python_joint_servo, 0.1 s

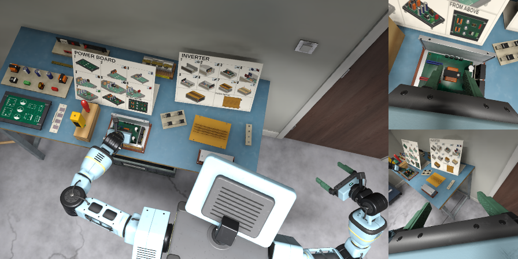R joints 41 66 28 113 -76 91 -17, 428 -413 379, 58 58 -57, 71 -71 1, 110. L joints 74 82 -70 99 -112 38 24, 531 517 70, 61 -2 -79, -2 -100 1, 49. Torso joints 447. Base. Camera -7 157 1738, 35 1 -94, 19 -98 6
right.servo_j([0.724, 1.144, 0.490, 1.977, -1.323, 1.586, -0.289])
right.gripper.move(0.110)
left.servo_j([1.289, 1.432, -1.217, 1.722, -1.961, 0.666, 0.422])
left.gripper.move(0.049)
torso.move(0.447)
base.move(0.000, 0.000, 0.000)

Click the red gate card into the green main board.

right.servo_j([0.723, 1.143, 0.491, 1.978, -1.323, 1.587, -0.289])
left.servo_j([1.331, 1.489, -1.167, 1.786, -1.898, 0.752, 0.394])
